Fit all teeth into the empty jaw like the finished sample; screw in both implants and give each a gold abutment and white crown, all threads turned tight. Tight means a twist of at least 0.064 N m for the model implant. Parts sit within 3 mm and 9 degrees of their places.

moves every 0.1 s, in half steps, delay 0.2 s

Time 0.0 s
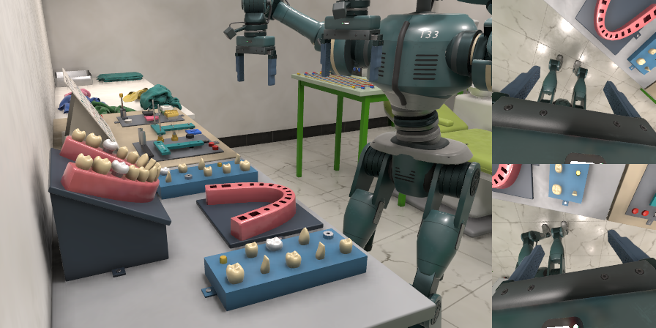C520 R507547567500600500428500569110e520494641 L556534493499600500428499569110e624492461

hold
B503502495
B512505483
B525510467
B537514453
B546518441
B552520433
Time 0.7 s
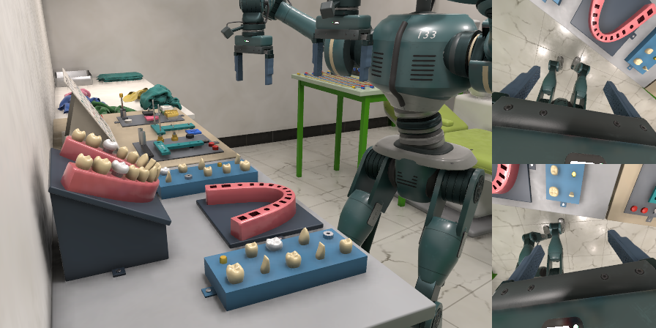C520 R503547569500600500434500575110e523494641 L546534490499600500434499575110e610492452

B554520429
B552519431
B548518437
B541515447
B530511460
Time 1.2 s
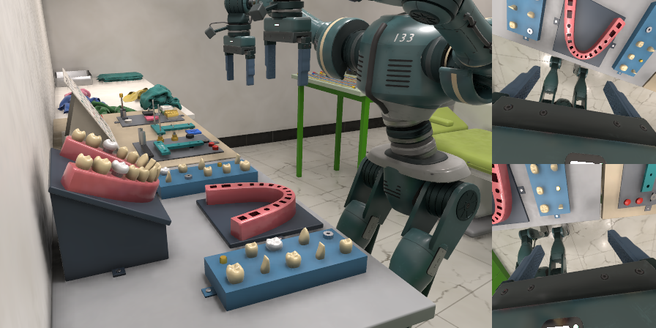C520 R493547573500600500455500589110e531494638 L515534486500600501455499589110e568492434

B518507476
hold
hold
hold
hold
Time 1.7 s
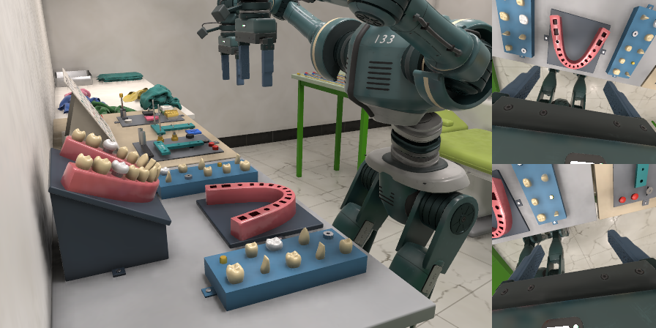C520 R490547575500600500462500593110e533494637 L505534487500600501462499593110e554492430

hold
hold
hold
hold
hold
R498502504500504500500
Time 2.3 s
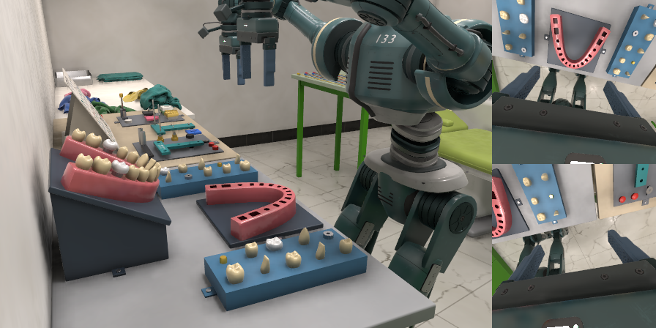C520 R490547575500600500462500593110e533494637 L506534487500600501462499593110e554492430

R499504510498512500500
R500508516498520500500e511512513
R498512522498524500500e513514515
R498514524498530500500e514520517
R499518526496536498500e516528521
R501524526494542497500e516536521
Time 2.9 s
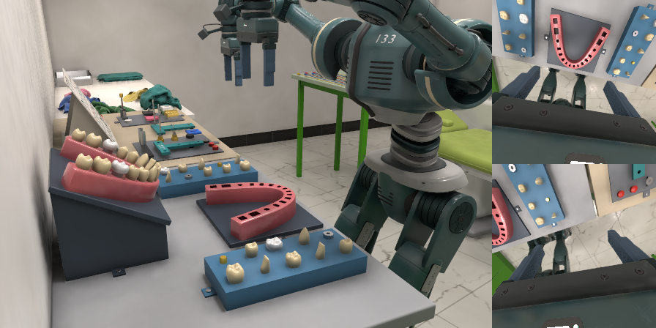C520 R490549579499600499477501597110e535498641 L506534487500600501462499593110e554492430

R500530524494544497500e514540521
R502534520496546496500e510546519
R503538514495548494500e506552518
R505542506493548493500e501554512
R504544496493548491500e495558509
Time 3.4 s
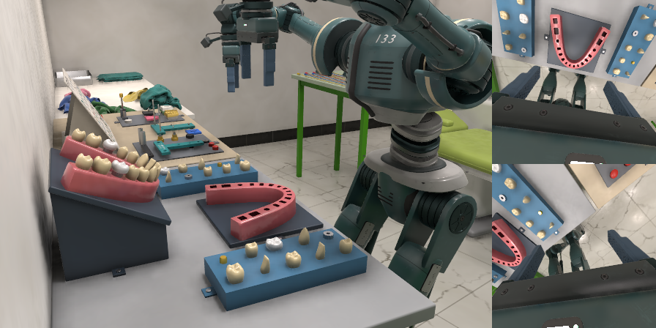C520 R490557585501600493518506598110e539510646 L506534487500600501462499593110e554492430

R505546485495546490500e488560505
R506546475497544490500e482554500
R505542467497540490500e473550493
R504540461499538490500e469552489
R504536455501534492500e462550482
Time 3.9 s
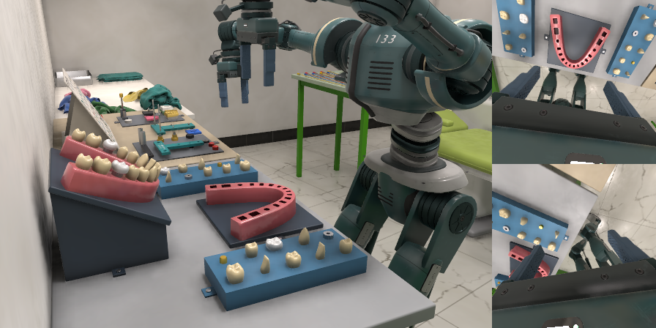C520 R491569582505599487558508581110e535524647 L506534487500600501462499593110e554493430

R504530453503532494500e460536478
R503526451506528495500e457522474
R504522453508526497500e457514472
R502516458508524499500e459510470
R502514462510522501500e461506472
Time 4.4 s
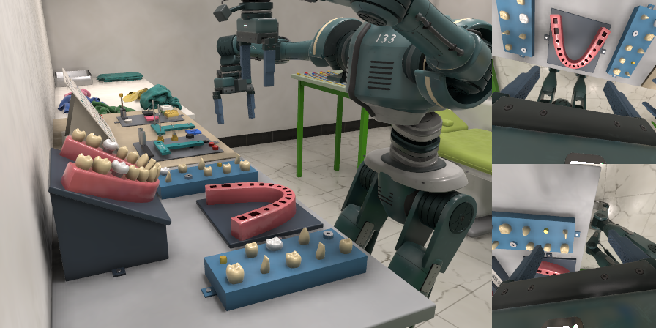C520 R492578570508599488580501560110e524533640 L506534487500600501462499593110e554492430

R501510466510520503500e463500471
R499506472509516505500e469494475
R500506478509514505500e474490478
R498504482509512505500e476490478
R499502486507510505500e482494484
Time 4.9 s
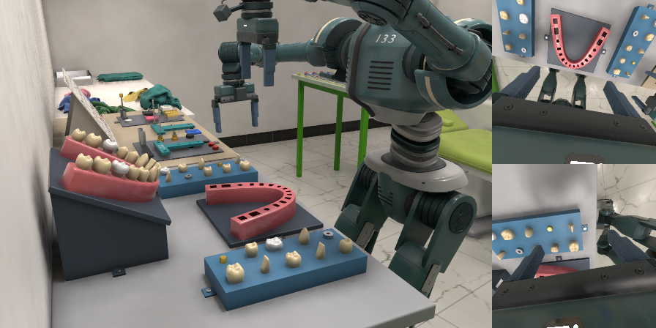C520 R492581561504600495590499545110e515533633 L505534487500600501462499593110e554492430

R499502490504506504500e487494487
R499500494502504502500
hold
hold
hold
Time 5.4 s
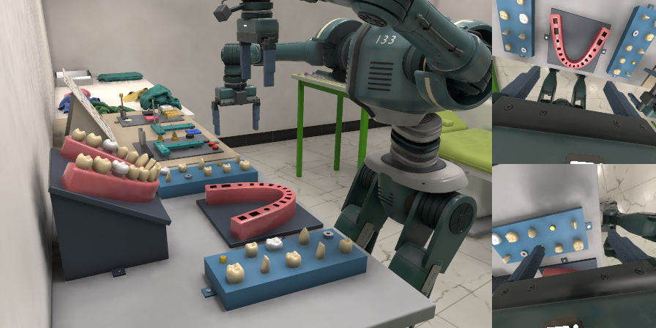C520 R492581558500600500593500538110e512532630 L506534487500600501462499593110e554493430

R500504500500500500460 L507514485500478500460
R500506500500500500460 L515530466500456500460
R500506500500500500460 L523546446500448500460
R500508500500500500460 L529558431500448500460
R500510500500500500460 L534570418500448500460e552524433
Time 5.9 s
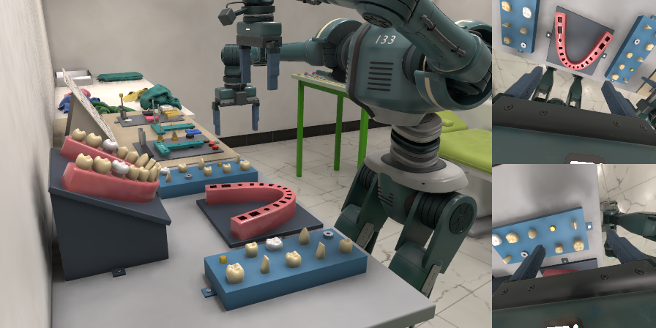C520 R492582558500600500593500538097e512532630 L508538482499600500444499583093e558494424

R500510500500500502460 L538576412500448498460e560528432
R500510500500500502460 L540576410500448498460e562534436
R500510500500500500463 L540578410500448500466e567538441
R500510500 L538578410500448500500
R500512500 L538578410500448500500
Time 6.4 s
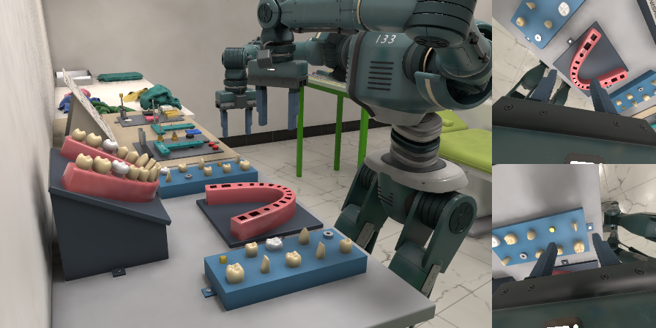C520 R492585558500600500593500538052e512532630 L517558459500600501412500547048e574503406

R500512500 L538576410500448500500
R500510500 L540576412498448498500
R500508500 L536572418498448498500
R500508500 L531564427500448500500
R500508500 L524550439500448500500e545518488
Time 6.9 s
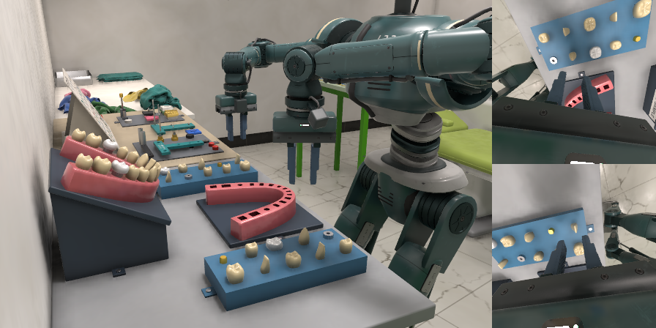C520 R492587558500600500593500538028e512533630 L527579435500600500400500499028e592515396

R500506500 L518534458498452500500
L508516479498470500500
L503506494
hold
L500500500500500500500
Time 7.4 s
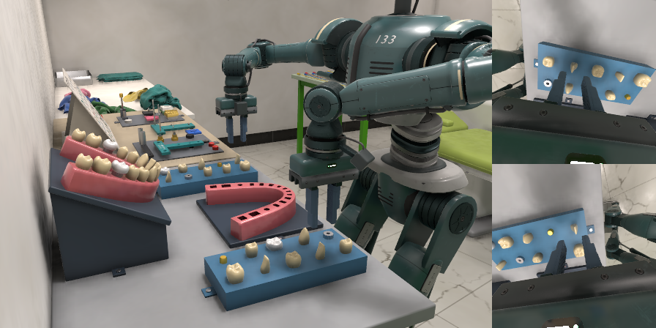C520 R492589558500600500593500538028e512534630 L532589424500600500407500462028e600518394

L500502500
L498522502
L498542504
L498554504
L500554502500500502500
L500546500
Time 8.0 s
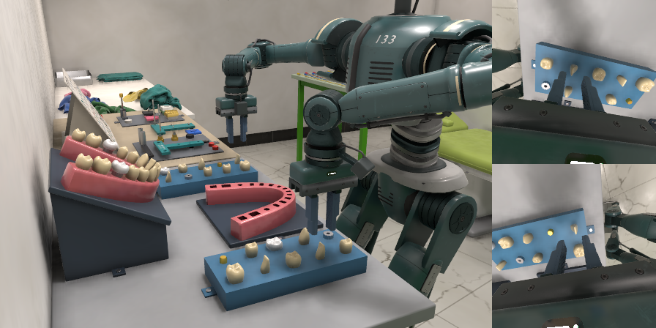C520 R492589558500600500593500538028e512534630 L532595424500600500408500462028e598520394

L500536500
L500526500
L500516500
L500508500
hold
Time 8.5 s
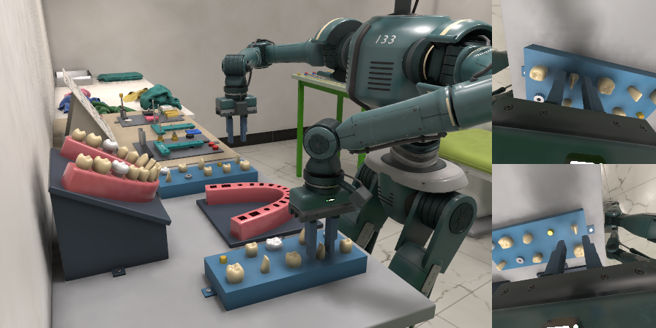C520 R492589558500600500593500538028e512534630 L532605424499600500408499462028e596524394

hold
hold
L500500500500500500482
hold
hold
hold
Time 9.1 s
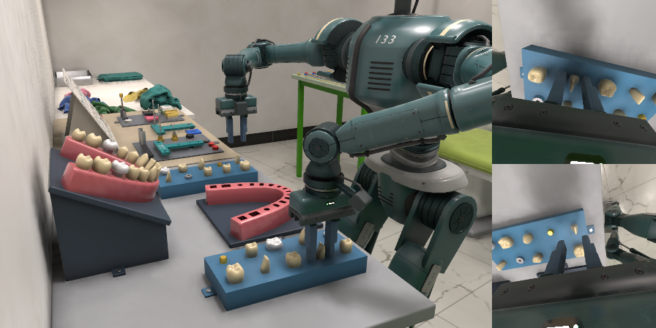C520 R492589558500600500593500538028e512534630 L532606424499600500408499462018e596524394

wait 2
L500494500
L500484500
L500470500
L500460500e508480499
L499448506500502500500
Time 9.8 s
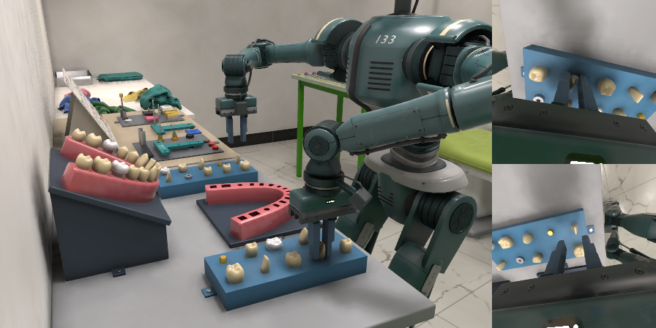C520 R492589558500600500593500538028e512534630 L532603424499600500408499462015e597523394

L497432514500504500500
L496432541500506498500
L491448577500506498500
L486472606500506500500e434472520
L483488620500508500500e416478528
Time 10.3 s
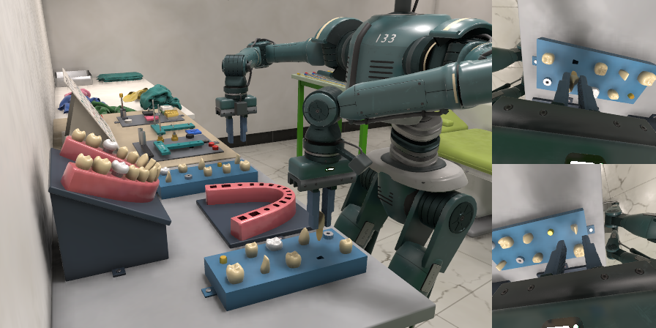C520 R492589558500600500593500538028e512533630 L531588430499600500406499465015e594517395

L486498622500508500500e405486539
L486500622502506500500e406490545
L485500620502506502500e407490555
L486500622500508502500e406490565
L487502614500508500500
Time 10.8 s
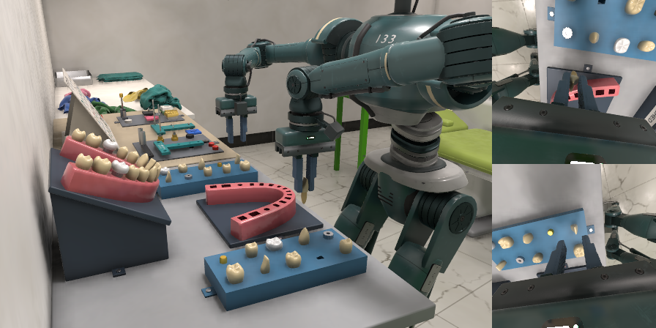C520 R492589558500600500593500538028e512534630 L527585462500600500404500471015e570512406

L486500606502506500500
L488500588502506500500
L492500565500506500500
L496500541500506500500
L498500518
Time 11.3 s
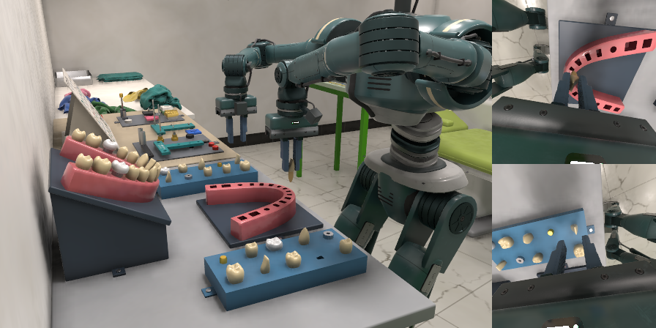C520 R492589558500600500593500538028e512534630 L524586490500600500403500477015e551512424

hold
hold
hold
hold
R500522504 L500520500
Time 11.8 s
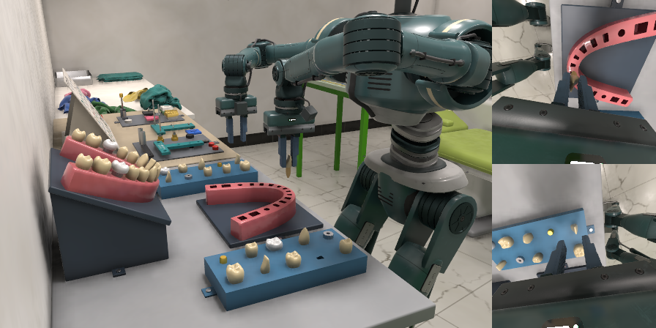C520 R492589558500600500593500538028e512534630 L524586494500600500402500479015e549512425

R499544506 L502542502502500500500
R499556506500502498500 L502554502
R500554502 L500552500
R500546500 L500544500
R500538500 L500536500e494512505
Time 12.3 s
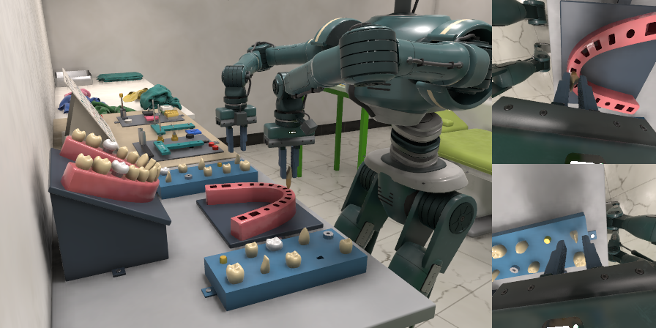C520 R492599559501600500593499537028e513537630 L524596494500600501402500479015e548518426

R500526500 L500526500
R500516498 L500516500
hold
hold
hold
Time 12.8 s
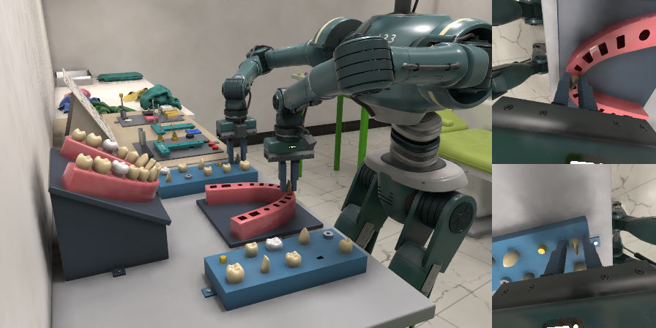C520 R491606559501600500593499537028e513539630 L524602494500600501402500479015e547520427

R500500500498500500482 L500500500500500500513
hold
hold
hold
hold
hold
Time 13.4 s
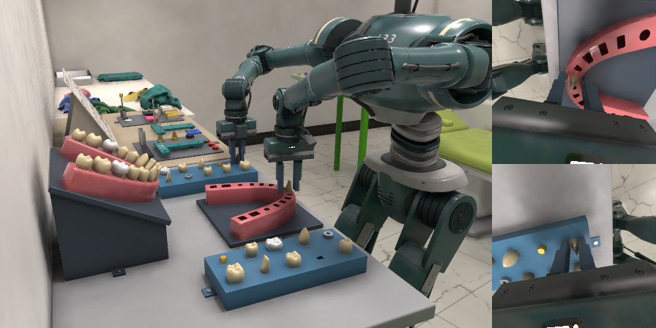C520 R491606559500600499593500537015e513538630 L524602494500600501402500479028e547520427

R500494502 L500494500
R500484502 L500482500
R500470500 L500468500
R500460500 L500456500
R502448496502498500500 L496460478500498500500
R505434487502496500500 L489476445500496500500
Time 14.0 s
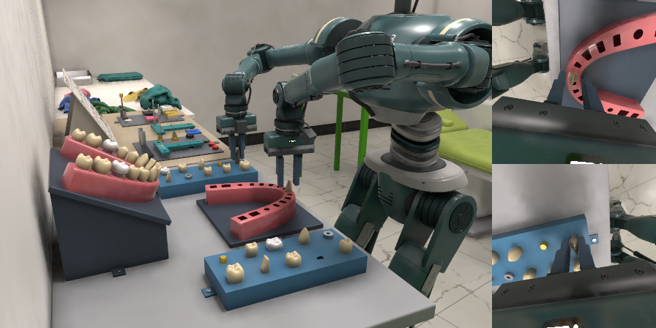C520 R492600559500600499593500537015e513537631 L524595494500600501402500479028e548517426

R517434464500494500500 L479490410500494500500
R534450432500492500500 L475498388500492500500
R547470407500492500500e440506421 L472500376500492500500
R552488396500492500500e436508402 L472500372500494500500
R554498394500492500500e441512389 L472500372500494500500
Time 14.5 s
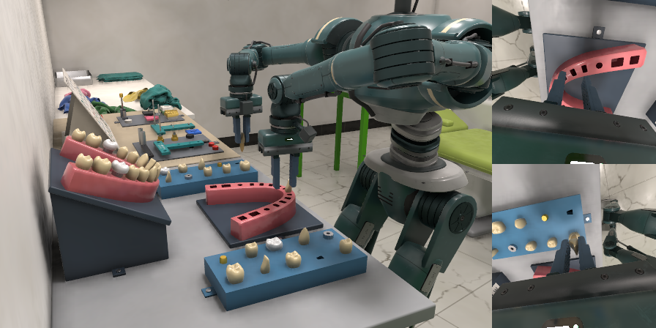C520 R498586546500600500591500542015e505535620 L518592470499600501404500474028e562516411

R554500394500492500500e449510384 L472500374500494500500
R554500394500494500500e460512375 L472500374498492500500
R554500392500494500500e470510374 L472500374498492500500
R550500399498492500500 L472502380500494500500
R547500407498492500500 L475502388500494500500
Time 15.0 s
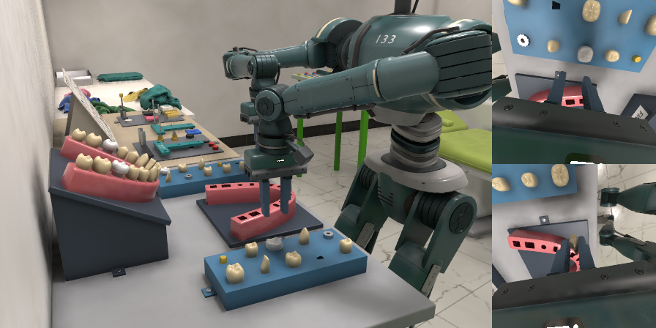C520 R512586517500600501588500548015e492538588 L511592436499600501405500468028e576518402

R539500424498492500500 L479506406498494500500
R529500443500492500500 L485512433498494500500
R519500464 L490512459498494500500
hold
hold
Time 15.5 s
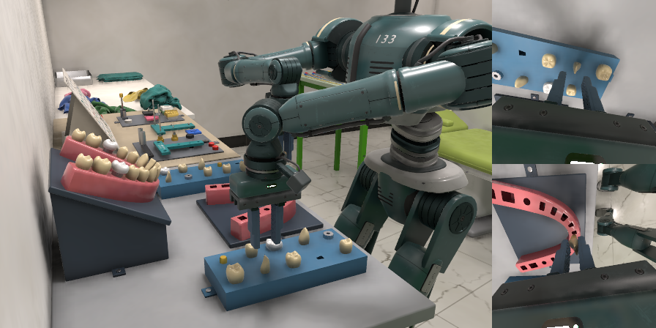C520 R522586499500600501584500554015e492539566 L506594414499600501407500462028e578521400

L500498502500500500500
R500500500
hold
R500512498 L500508502
R500532498 L500522502
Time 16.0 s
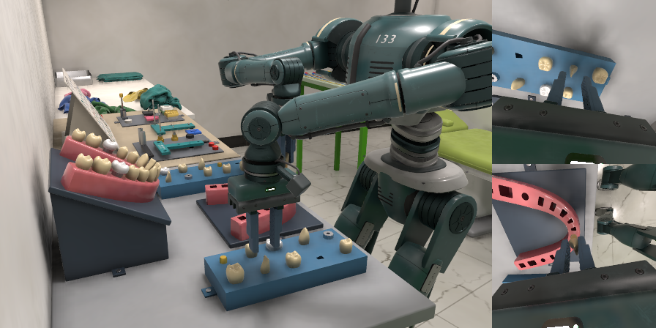C520 R522586498500600500584500554015e492539566 L506594413499600501408500462028e578521400

R500548498500500498500 L500536502e494508503
R500554498 L500538500
R498548500 L500534500
R500540500 L500528500
R500530500 L500522500
